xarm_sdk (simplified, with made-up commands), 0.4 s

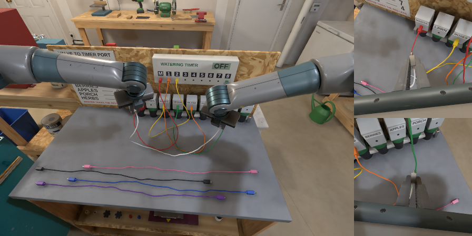R 634 -154 153, 43 -25 -87, -49 -87 0, 12. L 648 226 208, 42 27 -87, 53 -85 -1, 12. Base. Head 4 44. Camera 139 6 670, 71 5 -70, 7 -100 0
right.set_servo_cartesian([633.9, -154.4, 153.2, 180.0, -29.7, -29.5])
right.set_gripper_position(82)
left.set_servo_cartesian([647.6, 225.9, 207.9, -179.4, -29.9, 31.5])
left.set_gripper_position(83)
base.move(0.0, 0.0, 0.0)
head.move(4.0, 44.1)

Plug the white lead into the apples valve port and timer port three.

right.set_servo_cartesian([679.1, -170.8, 151.4, 180.0, -30.0, -14.7])
right.set_gripper_position(0)
left.set_servo_cartesian([680.2, 116.0, 241.7, -180.0, -30.0, 16.2])
left.set_gripper_position(3)
base.move(0.2, 0.0, 0.0)
head.move(3.9, 44.1)
